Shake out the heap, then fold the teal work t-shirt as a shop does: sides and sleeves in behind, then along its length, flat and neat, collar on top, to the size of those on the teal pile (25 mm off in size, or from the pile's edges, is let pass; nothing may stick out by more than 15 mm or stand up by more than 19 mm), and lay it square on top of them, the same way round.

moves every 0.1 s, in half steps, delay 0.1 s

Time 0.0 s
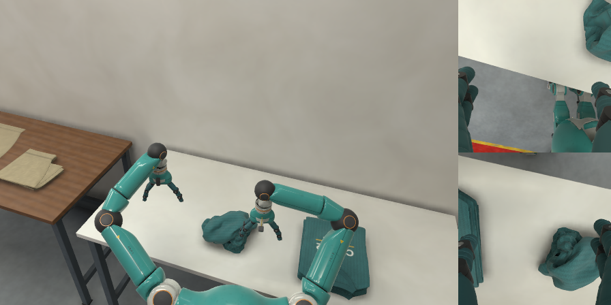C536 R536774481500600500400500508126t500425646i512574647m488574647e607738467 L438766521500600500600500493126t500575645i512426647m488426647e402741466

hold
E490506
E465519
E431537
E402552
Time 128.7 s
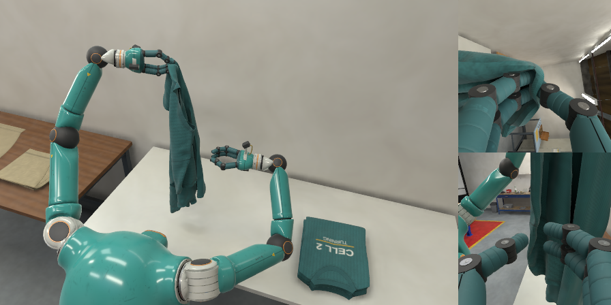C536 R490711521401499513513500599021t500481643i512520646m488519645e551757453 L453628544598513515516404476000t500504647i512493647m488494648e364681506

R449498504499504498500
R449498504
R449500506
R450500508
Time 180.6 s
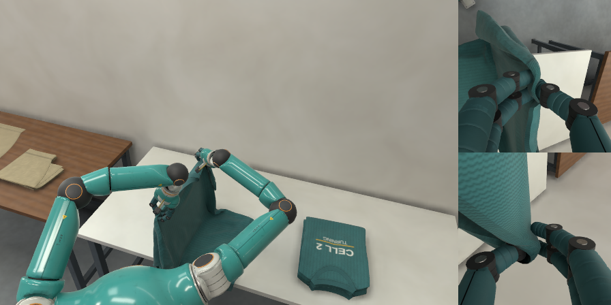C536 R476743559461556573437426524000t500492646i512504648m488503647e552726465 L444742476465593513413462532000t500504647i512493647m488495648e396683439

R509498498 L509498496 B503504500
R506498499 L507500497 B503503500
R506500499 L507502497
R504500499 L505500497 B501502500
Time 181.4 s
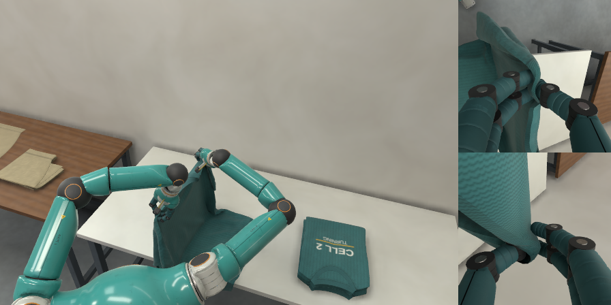C536 R476742559461556573437426524000t500492646i512504648m488503647e551725464 L444742475465593513413462532000t500504647i512493647m488495648e395684439

hold
hold
hold
R500500500
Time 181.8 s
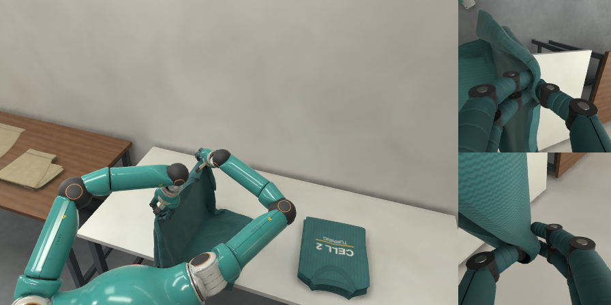C536 R476743559461556573437426524000t500492646i512504648m488503647e551725464 L444742475465593513413462532000t500504647i512493647m488495648e396684440

B502503500
B508509500
B516516500
B522523499
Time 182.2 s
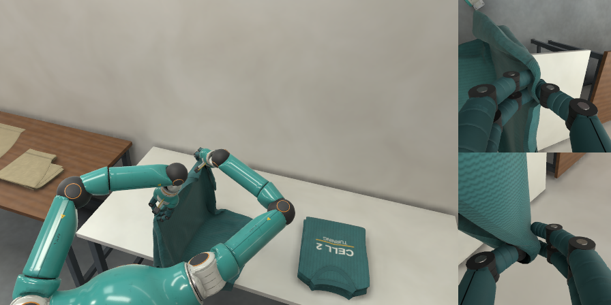C536 R474742560461556573437426524000t500492646i512504648m488503647e549725465 L442742476464592513413462532000t500504647i512493647m488495648e394684440

B527528499
B530532500
B531532500
B529531499
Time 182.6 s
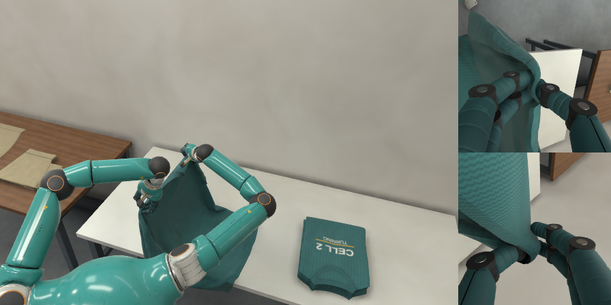C536 R458743568461556573437426524000t500492646i512504648m488503647e535725472 L426742485465593513413462532000t500504647i512493647m488495648e379684448

B525527499
B520521500
B514515500
B507507500
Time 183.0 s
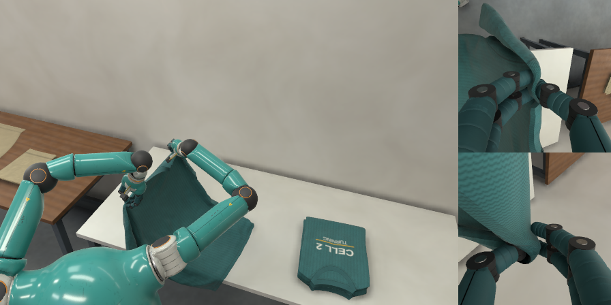C536 R444743575461557573437426524000t500492646i512504648m488503647e520725479 L412742492465593513413462533000t500504647i512493647m488495648e365684455

hold
hold
hold
hold
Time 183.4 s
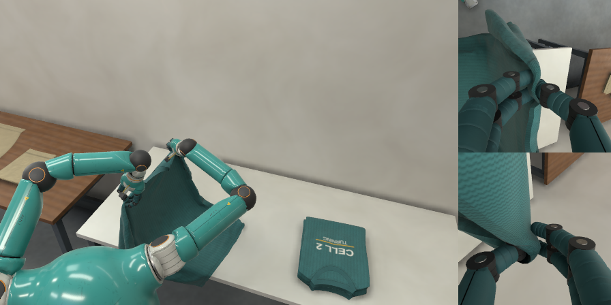C536 R444742575461556573437426524000t500492646i512504648m488503647e518725480 L412742492465593513413462533000t500504647i512493647m488495648e363684456

hold
hold
hold
hold
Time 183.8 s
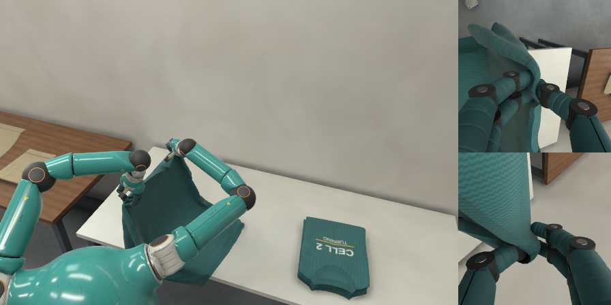C536 R443743576461557573437426524000t500492646i512504648m488503647e518725480 L411742492465593513413462533000t500504647i512493647m488495648e363684456

R500500500
hold
hold
hold
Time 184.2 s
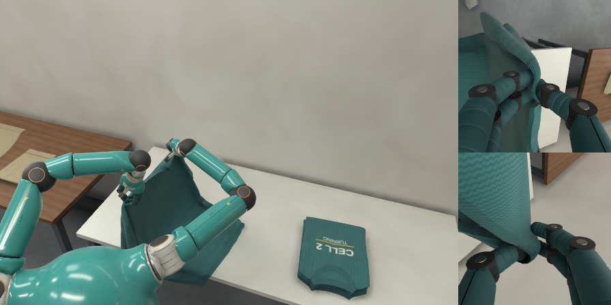C536 R443743575461556573437426524000t500492646i512504648m488503647e518725480 L411742492465593513413462533000t500504647i512493647m488495648e363684456

hold
hold
hold
hold
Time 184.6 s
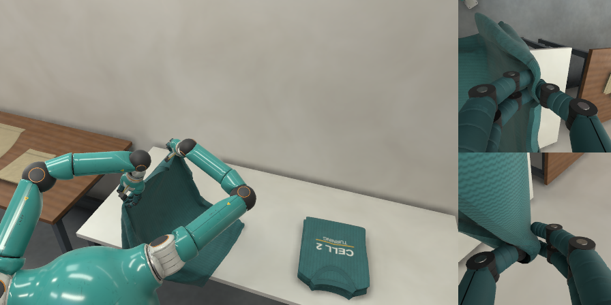C536 R443743575461556573437426524000t500492646i512504648m488503647e518725480 L411742492465593513413462533000t500504647i512493647m488495648e363684456

hold
hold
hold
hold
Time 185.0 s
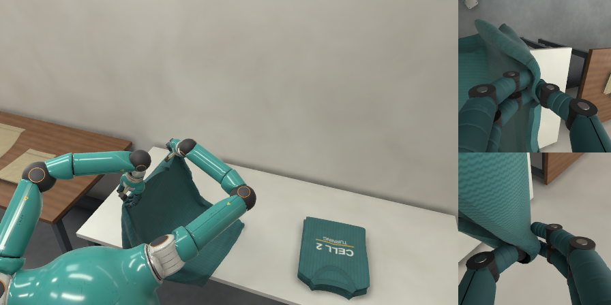C536 R443743575461556573437426524000t500492646i512504648m488503647e518725480 L411742492465593513413462533000t500504647i512493647m488495648e363684456

hold
hold
hold
hold
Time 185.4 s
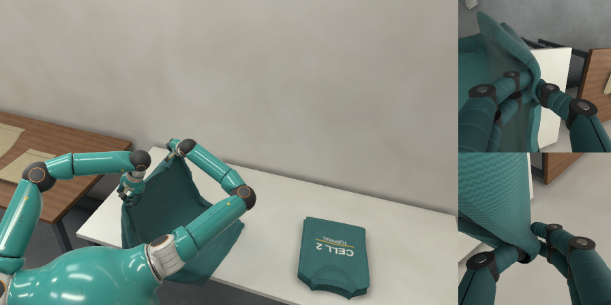C536 R443743575461556573437426524000t500492646i512504648m488503647e518725480 L411742492465593513413462533000t500504647i512493647m488495648e363684456

hold
hold
hold
hold
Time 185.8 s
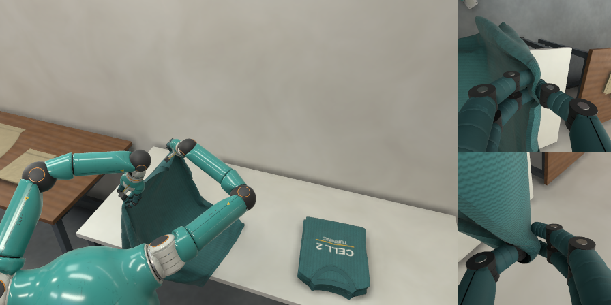C536 R443743575461556573437426524000t500492646i512504648m488503647e518725480 L411742492465593513413462533000t500504647i512493647m488495648e363684456

hold
hold
hold
hold
hold
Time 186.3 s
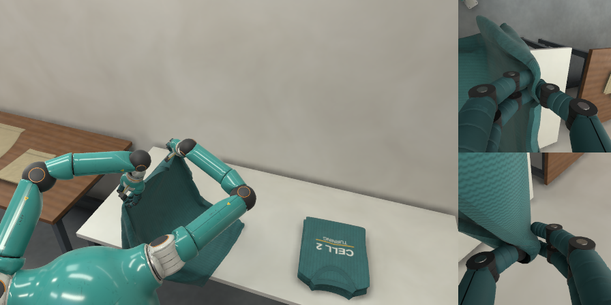C536 R443743575461556573437426524000t500492646i512504648m488503647e518725480 L411742492465593513413462533000t500504647i512493647m488495648e363684456

hold
hold
hold
hold
hold
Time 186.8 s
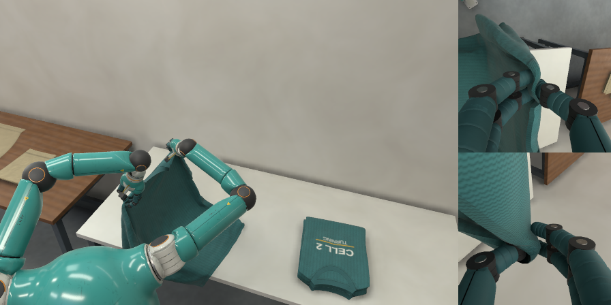C536 R443743575461556573437426524000t500492646i512504648m488503647e518725480 L411742492465593513413462533000t500504647i512493647m488495648e363684456

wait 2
R495506505 L493506505
R490514508 L486514508498500498500
R483522513498502498500 L479522514497502495500
R478526518499502496500 L474528517497502493500
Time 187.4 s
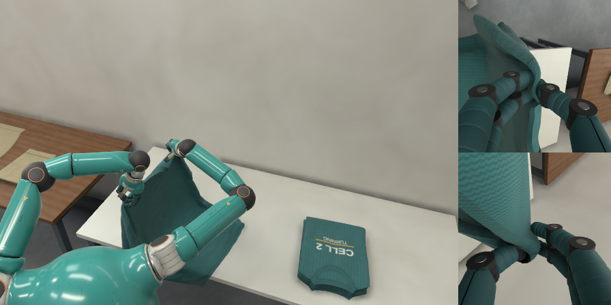C536 R442744576461557573437426524000t500492646i512504648m488503647e517726481 L410744493465593513413463533000t500504647i512493647m488495648e361684457

R476530520499502496500 L472530519497502493500
R478530518 L472530519497502493500
R478528516500502498500 L472530519
R478530518499502496500 L472530519499502496500
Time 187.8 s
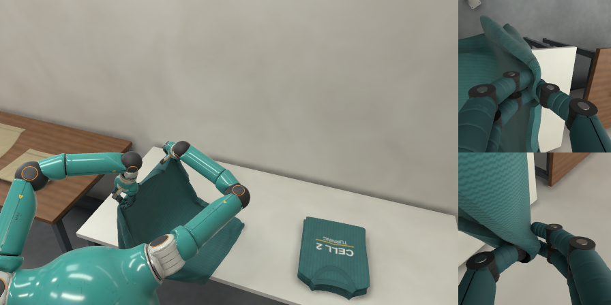C536 R437751580464558573436428526000t500492646i512504648m488503647e513730487 L404750497470595512412468535000t500504647i512493647m488495648e354687460

R478530518499502496500 L472530519497502493500
R476530518499502496500 L472530519497502493500
R478532518 L472530519497502493500
R478530518500502498500 L472530517497502493500
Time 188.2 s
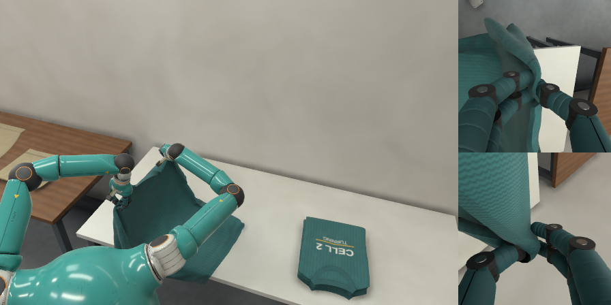C536 R432757584466560572434430527000t500492646i512504648m488503647e508733491 L398757501474596511411472537000t500504647i512493647m488495648e346691463

R478532518499502496500 L472530519497502493500
R478530518499502496500 L472530519497500495500
R478530518 L472532519497500495500
R478530518498502498500 L472532517499502494500
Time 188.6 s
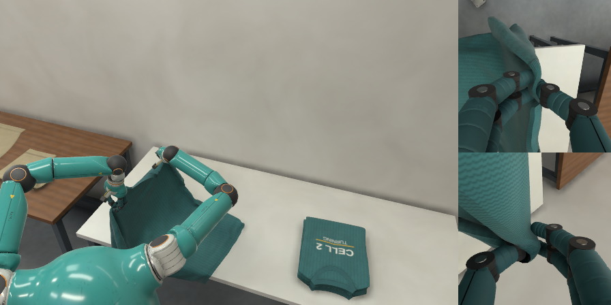C536 R428764587469562572432432529000t500492646i512504648m488503647e502737496 L392763505479597509410477538000t500504647i512493647m488495648e340695465

R478530518 L472530519499502494500
R476530518498502498500 L472530519497502495500
R478532518498502498500 L472532519497502495500
R478530518496500497500 L472530519497502493500
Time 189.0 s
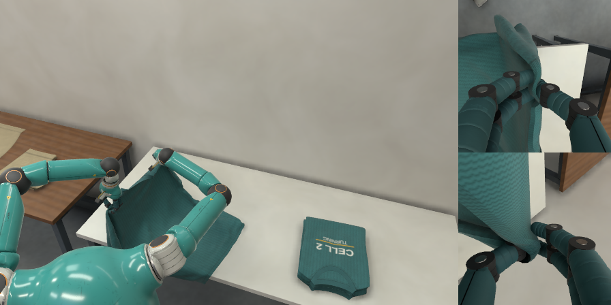C536 R423771591471563572432434530000t500492646i512504648m488503647e496741499 L386770509483598508410481540000t500504647i512493647m488495648e333699467

R478530518496500497500 L472530517497502493500
R478530518498502498500 L472532519497502495500
R478532516499502496500 L472532519497502495500
R480532517 L472530519497502495500
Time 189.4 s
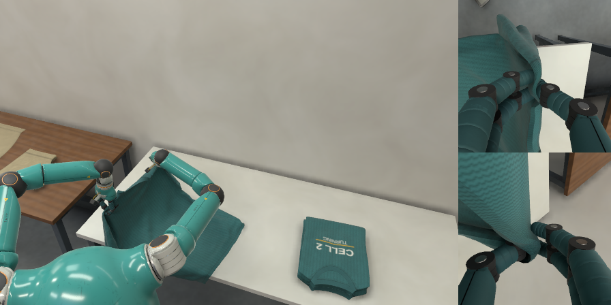C536 R418778595472565570430436532000t500492646i512504648m488503647e489744502 L380777513487599506410486541000t500504647i512493647m488495648e328705468

R478530518496500497500 L472530519499502494500
R478530518496500497500 L472532519499500494500
R478530518498502498500 L472532517497500495500
R480534517498502498500 L474532517497502495500
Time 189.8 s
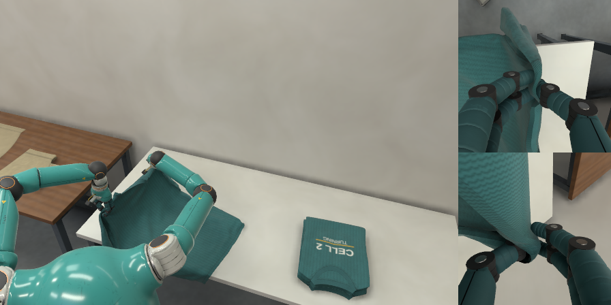C536 R413784598474568569429438534000t500492646i512504648m488503647e482747505 L374784517491600504410490543000t500504647i512494647m488495648e323710469

R480532517496500497500e464504509 L474530519497502493500
R478530516496500497500 L472530519497502493500
R481524515 L477524516
R488518510 L484518509498502498500
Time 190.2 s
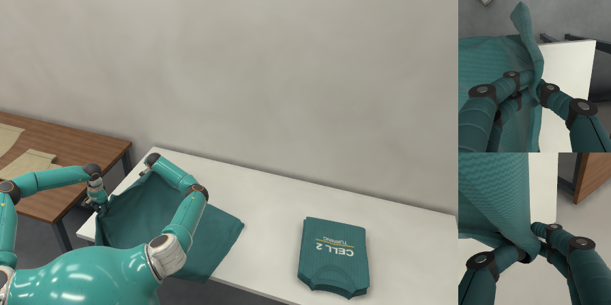C536 R409791602476570568428441536000t500492646i512504648m488503647e474749506 L369791522496600502410495544000t500504647i512494647m488495648e319716469

R497508506 L493510505
hold
hold
hold
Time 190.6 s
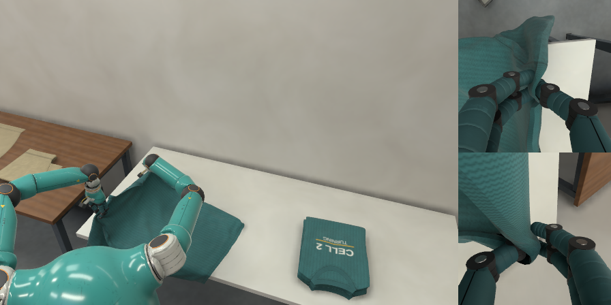C536 R407794603476570568428441536000t500492646i512504648m488503647e471750507 L367794523497600501411497545000t500504647i512494647m488495648e318718469

hold
hold
R500500498 L500500498
R501500496 L501500494 B502500499
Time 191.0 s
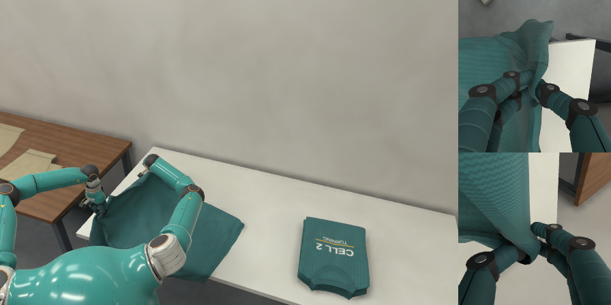C536 R407794603476570568428441536000t500492646i512504648m488503647e471750507 L367794523497600501411497545000t500504647i512494647m488495648e318718469

R501500494 L502498492 B504501499
R501500494 L502500492500498500500 B505501499
R500502492 L502502488 B506501498
R500500488 L503500484 B508501498
